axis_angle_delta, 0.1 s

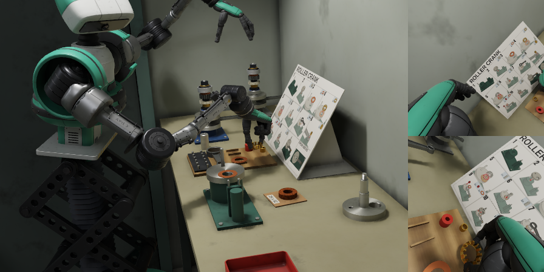R 543 77 69, 0 0 -100, 66 75 1, 23, tips 15 20 124, 15 72 126, 6 44 67, -9 40 59, -21 39 54. L 480 295 384, 0 -1 -100, -100 1 0, 96, tips 15 12 123, 21 -106 124, 4 -106 125, -13 -107 122, -28 -104 102. Base. Camera 581 -1564 660, -12 94 -32, 99 10 -8

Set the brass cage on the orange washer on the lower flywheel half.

right position: -0.8 -3.7 3.8; rotation: 0.00 0.01 -1.00 1.5; gripper: 0.8; thumb: 0.0 0.9 -0.1; index: 0.1 -0.9 -0.1; middle: 0.0 0.0 -0.3; ring: 0.0 0.1 -0.2; little: 0.0 0.1 -0.2
left position: 0.0 0.0 0.0
base: 0.0 0.0 0.0
